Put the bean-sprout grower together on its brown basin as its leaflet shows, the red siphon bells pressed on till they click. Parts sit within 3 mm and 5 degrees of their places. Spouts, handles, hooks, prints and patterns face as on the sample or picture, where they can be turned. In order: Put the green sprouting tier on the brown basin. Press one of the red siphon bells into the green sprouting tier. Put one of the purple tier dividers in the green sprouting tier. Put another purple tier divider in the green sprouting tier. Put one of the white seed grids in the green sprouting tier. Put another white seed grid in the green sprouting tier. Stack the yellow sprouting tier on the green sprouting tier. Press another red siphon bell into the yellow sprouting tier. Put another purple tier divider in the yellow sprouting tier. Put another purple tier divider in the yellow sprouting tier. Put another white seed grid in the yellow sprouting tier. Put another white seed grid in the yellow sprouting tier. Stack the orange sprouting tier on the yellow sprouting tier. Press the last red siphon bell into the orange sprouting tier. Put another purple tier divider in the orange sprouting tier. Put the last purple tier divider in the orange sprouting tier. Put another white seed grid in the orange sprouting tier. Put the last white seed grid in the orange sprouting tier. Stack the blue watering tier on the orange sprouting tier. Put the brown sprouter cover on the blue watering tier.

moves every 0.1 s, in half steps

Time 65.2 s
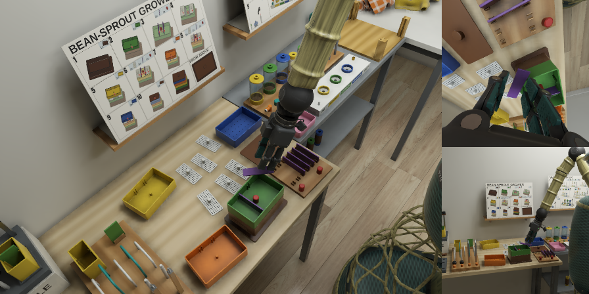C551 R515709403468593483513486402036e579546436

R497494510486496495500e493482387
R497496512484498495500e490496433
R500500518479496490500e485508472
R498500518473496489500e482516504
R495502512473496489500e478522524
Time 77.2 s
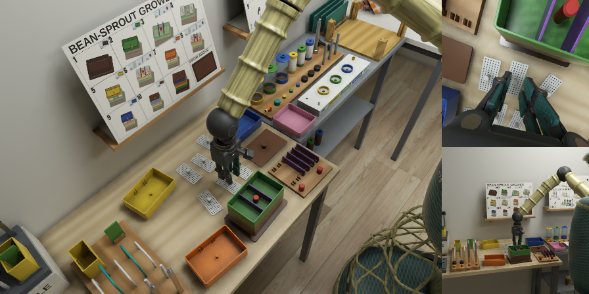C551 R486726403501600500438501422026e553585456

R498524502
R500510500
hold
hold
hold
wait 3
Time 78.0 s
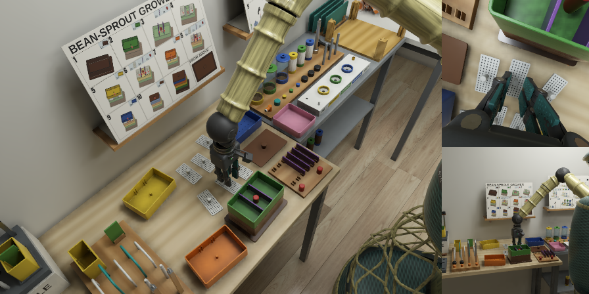C551 R485730404500600500438500422026e552587455

R500510500
R500520498
R500524498e491520505
R500520500e493518507
R500514500498500500500e494510501
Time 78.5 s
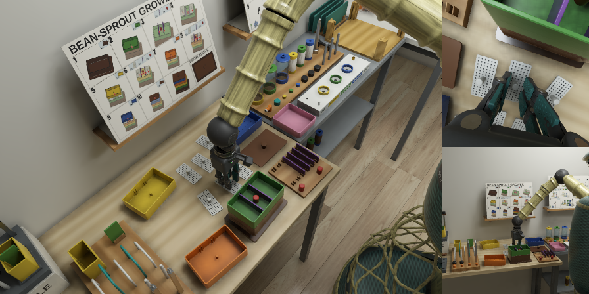C551 R485735403500600500438500422026e550591456

R500506498e496504498
R500502498
hold
R500500500500500500474
R500500500
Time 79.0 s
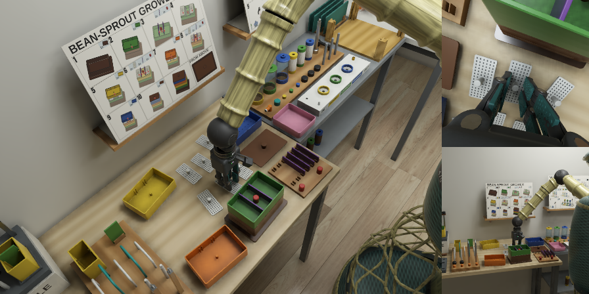C551 R485736403501600499438500422025e550591455

hold
hold
hold
hold
R500492500
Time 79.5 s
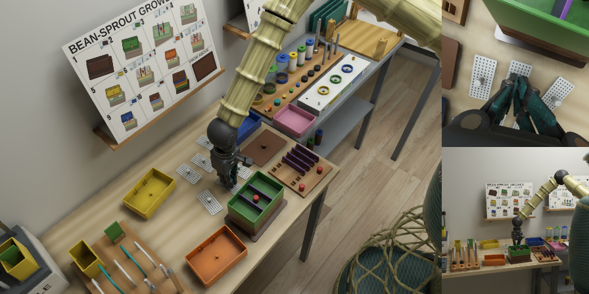C551 R485736403501600499438500422006e550591455

R500482500
R502462496
R503438490e524464506
R506416482e529456507
R510406479500500498500e534450505
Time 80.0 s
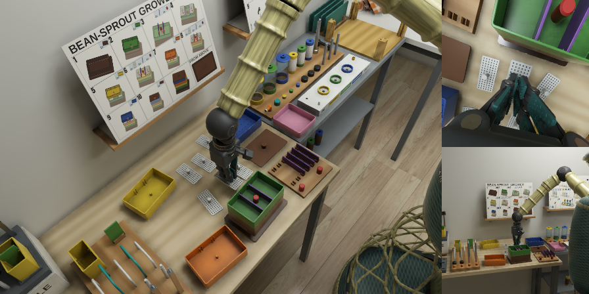C551 R486723402500600499438500422005e555583456

R513408467e532450499
R516420453498502496500
R524444434496502496500
R532470417496502496500
R535488409496502496500e488490457
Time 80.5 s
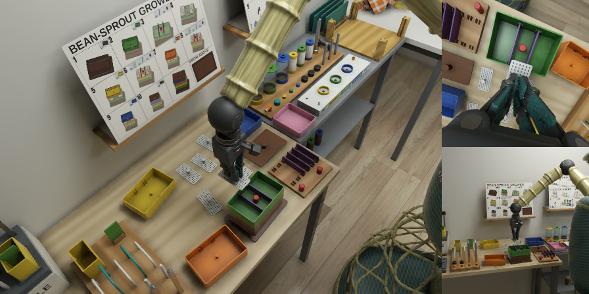C551 R491704387503600498437500422005e560572451

R532498415497502494500e484500460
R527504428496502496500e485502464
R519510446496502498500
R513514465
R505516486
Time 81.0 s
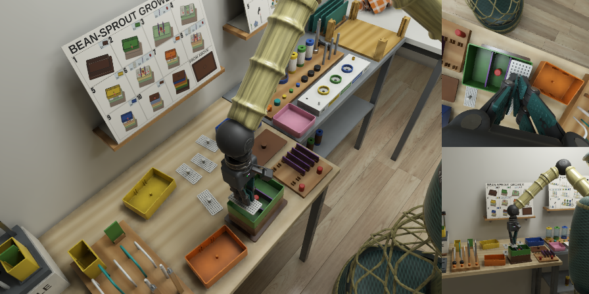C551 R498706369506600496436500423005e556572441

R500514496
hold
hold
hold
hold
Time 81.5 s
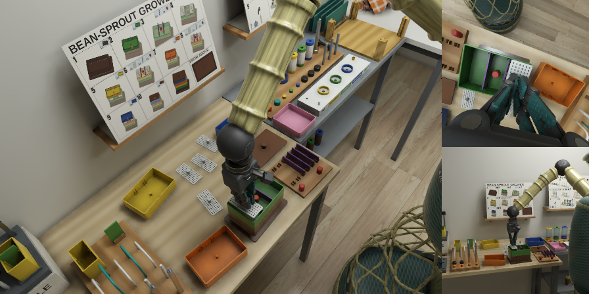C551 R498708369506600495436500423005e555573441

hold
hold
R502500500
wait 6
R500506502
R500514502500498500500
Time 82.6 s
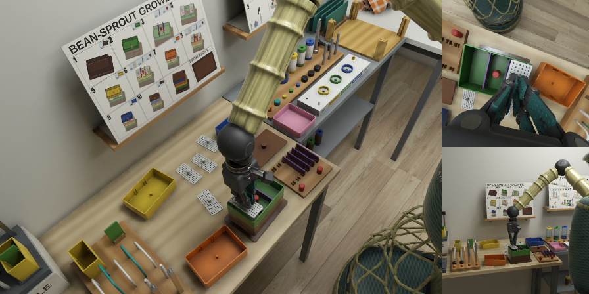C551 R498708369506600495436500423005e555573441

R500514502
R500510500
R498506500
R498504502
R498504500504500504500
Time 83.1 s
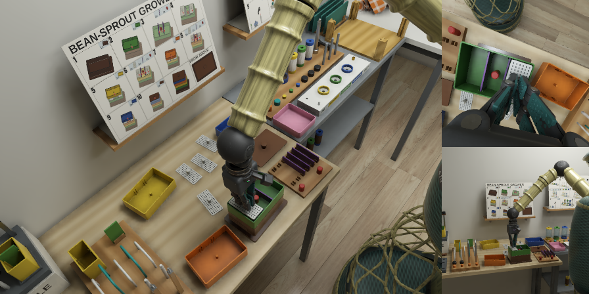C551 R498711369506600495436500423005e554574440

R500506500507500509500
R502506496507500507500
R503508494506500505500
R500514498e495502487
R500518500e492510497
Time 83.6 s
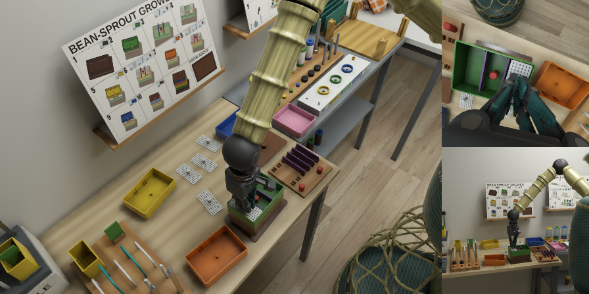C551 R498714369501600500436501423005e554572433

R500524500e488512495
R500530500e487514493
R500526500e491512493
R500516500500500500510e494508495
R502506500500500502503e498502498
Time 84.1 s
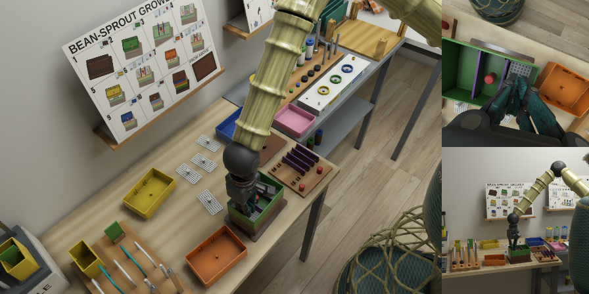C551 R498720369501600500436501423006e551575432

R502502500500502502506
hold
hold
hold
hold
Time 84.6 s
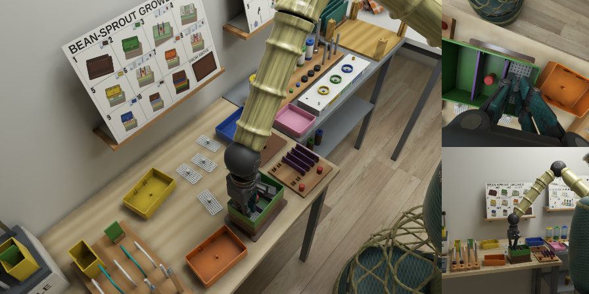C551 R498720369500600500436500423012e551575432

hold
R500500500
hold
hold
hold
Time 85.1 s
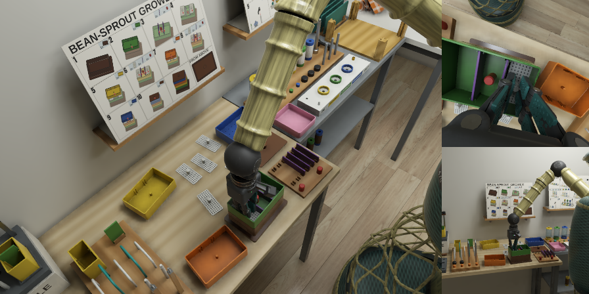C551 R498720369500600500436500423012e551575432

hold
R500488500
R500476500
R498462502
R494456503
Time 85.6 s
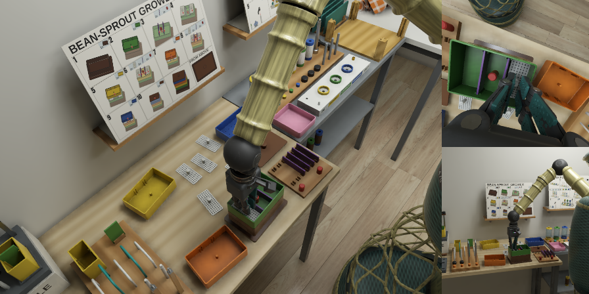C551 R498714369500600500436500423012e553572433

R479464514500504498500e510494521
R459476528500510498514e502508526
R438488540500514500500e494518526
R427500547500518500500e486528521
R429524548500520500500e477540514
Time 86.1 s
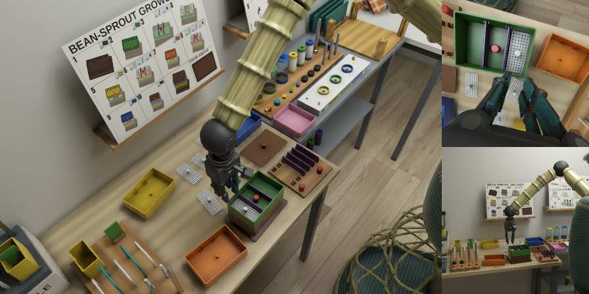C551 R483710379501600500427501432026e553575439

R436546542500518502500e471548505
R446562535502514502500e468552499
R457566528502510502500
R468560521500506502500
R479550512500504502500
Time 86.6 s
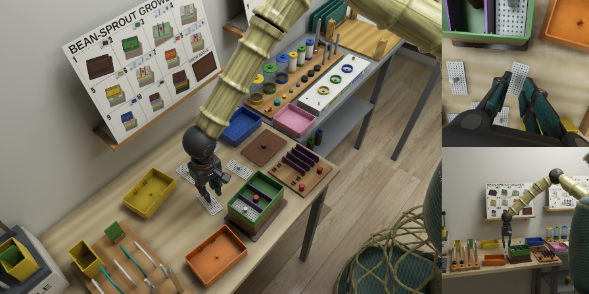C551 R471726387501600499420500440026e545588440

R489536507
R496520502
R500508500
hold
hold
R500500498
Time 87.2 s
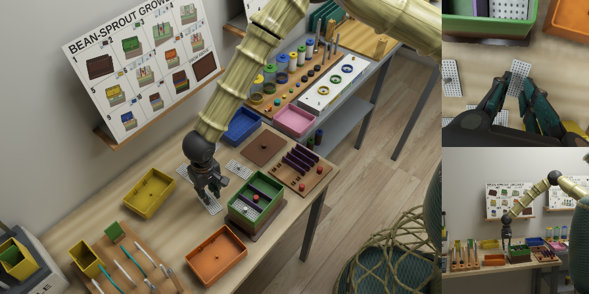C551 R470730388500600500420500440026e543592439

hold
hold
hold
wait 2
R498510498
R498518498e492518501
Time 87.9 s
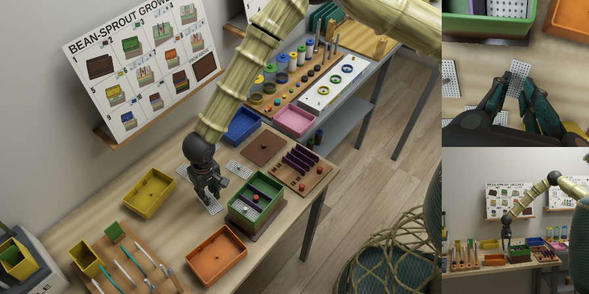C551 R470732387500600500420500440026e543592438

R498522498
R498520500
R500516500
hold
R500502500
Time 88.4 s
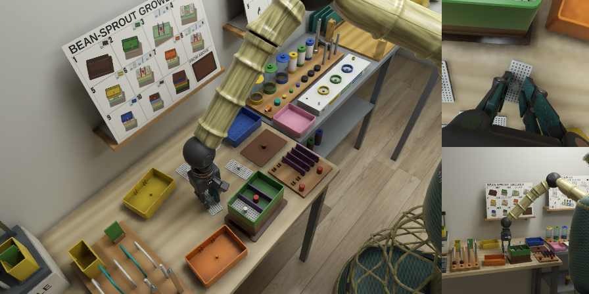C551 R469736387500600500420500440026e541596438

R500500500500500500474
hold
hold
hold
R500496500
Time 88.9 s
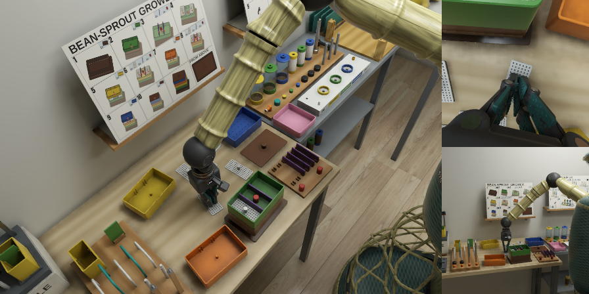C551 R469736387500600500420500440006e541596438

R500486500
R504472500
R512448503
R522424506500498498500e532450523
R531408507500496498500e541440532
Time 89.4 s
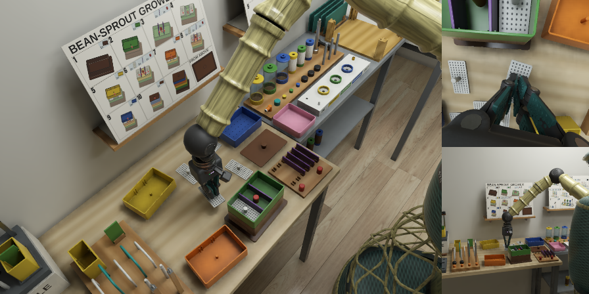C551 R473722388500600500420500440006e546588440

R539404508498494498500e549436533
R558414507498492496500e555436535
R574430505498488496500e555442539
R590458501496484496500e551454539
R603482496495482493500e543466536
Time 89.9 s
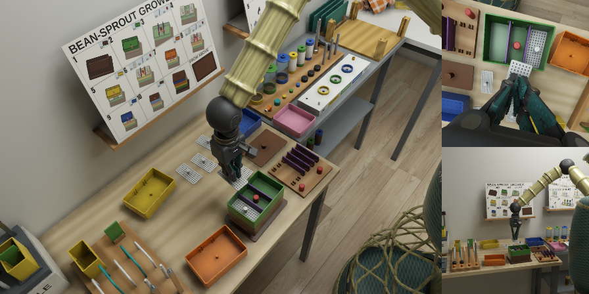C551 R492704389503600498428500431006e560571450

R603498492497484494500e535474531
R593502491496484496500e530480525
R577508493496488496500e523486516
R557512497498492496500e513492511
R532516499e502502504
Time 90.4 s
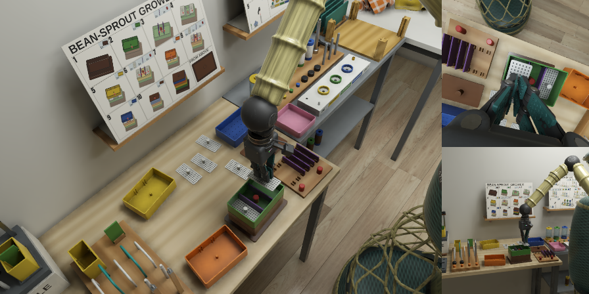C551 R513706388506600496436501423006e568565455

R512518499e494506499
R502512498
hold
R500500500
hold
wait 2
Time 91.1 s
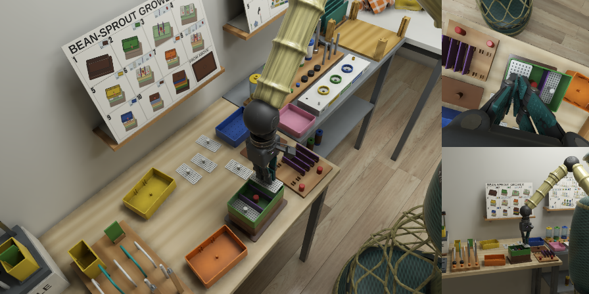C551 R514708388506600496436501423006e567566455

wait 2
R500506500
R500512500500500502500
R498512500
R500508500
R500506500
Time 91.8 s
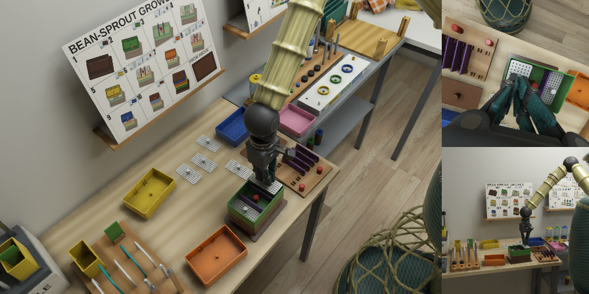C551 R513710388506600496436500423005e566567454

R498506502
R498508500504500504500
R500510498505500507500
R504510498505500507500
R504508500506500505500
